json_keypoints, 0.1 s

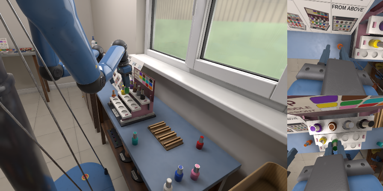R 416 156 180, 17 1 -99, 11 -99 1, 17. L 385 366 133, 34 -3 -94, -11 -99 0, 34. Base. Camera 112 -607 535, 43 78 -46, 88 -47 3
{"right": {"points": [396.2, 154.8, 298.2, 414.5, 174.7, 179.8, 418.5, 137.7, 180.1]}, "left": {"points": [343.7, 369.5, 245.3, 381.8, 339.0, 132.5, 387.5, 392.2, 132.7]}, "base": [0.0, 0.0, 0.000]}

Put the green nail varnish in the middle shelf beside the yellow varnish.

{"right": {"points": [395.8, 159.7, 281.5, 415.3, 171.9, 163.3, 417.4, 152.0, 163.3]}, "left": {"points": [343.6, 369.0, 245.5, 381.7, 338.5, 132.7, 387.4, 391.7, 132.9]}, "base": [0.1, -0.1, 0.000]}
